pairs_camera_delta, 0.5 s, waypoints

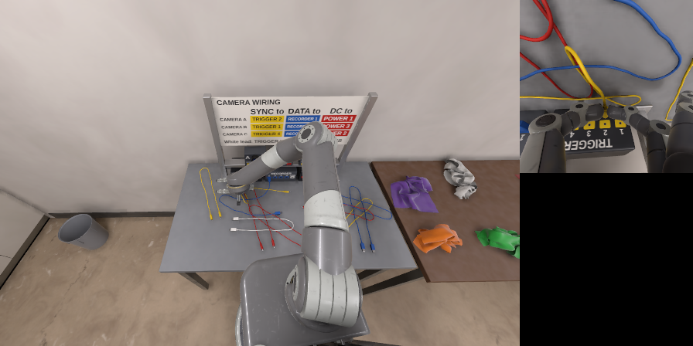R -115 85 1133, -6 17 98, -100 -7 -5, 4, tips 0 -16 159, 30 120 161, 0 11 160, -30 125 156. Base. Camera 990, 0 -62 -79

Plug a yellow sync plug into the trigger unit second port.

position x=+0 y=-18 z=+14 rotation rx=+0.9 ry=+0.3 rz=+0.9 grip=-4 thumb thumb_x=+0 thumb_y=+14 thumb_z=-9 index index_x=+0 index_y=+0 index_z=+0 middle middle_x=+0 middle_y=-21 middle_z=-14 ring ring_x=+0 ring_y=+1 ring_z=-1 | base forward=+0 left=+0 turn_left=+0.0
